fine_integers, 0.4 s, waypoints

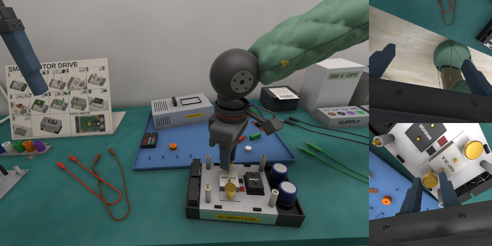R 585 94 937, 0 0 -100, -74 67 0, 28. L 532 445 1183, 0 0 -100, 0 -100 0, 110. Camera 278 228 1251, 84 -10 -53, -16 -98 -7
58519,9428,93690,12704,-28732,-7,2845,53183,44510,118290,31402,11,-23,11000

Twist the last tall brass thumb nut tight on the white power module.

58470,9524,93685,23630,-20668,15,2845,53168,44546,118272,31404,15,-14,11000
